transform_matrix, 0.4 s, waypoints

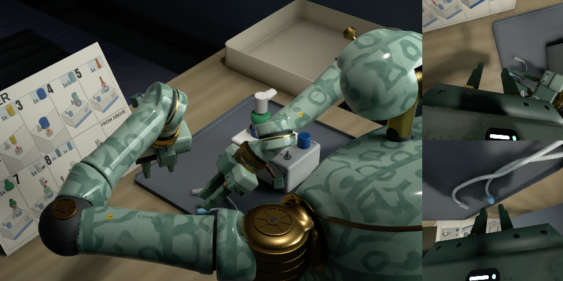R 497 151 45, 23 67 -71, -95 32 0, 25. L 530 241 145, 33 -5 -94, -14 -99 0, 40. Base. Camera -493 667 1053, 70 -38 -61, -49 -87 -2
right matrix: -0.227 -0.947 0.227 0.497 -0.671 0.321 0.669 0.151 -0.706 0.000 -0.708 0.045; gripper: 0.025
left matrix: 0.932 -0.143 0.334 0.530 -0.135 -0.990 -0.046 0.241 0.337 -0.002 -0.941 0.145; gripper: 0.040
base: 0.000 0.000 0.000

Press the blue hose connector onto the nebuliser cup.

right matrix: -0.227 -0.947 0.228 0.497 -0.670 0.322 0.669 0.150 -0.707 -0.001 -0.707 0.021
left matrix: 0.932 -0.143 0.334 0.530 -0.135 -0.990 -0.046 0.241 0.338 -0.002 -0.941 0.145
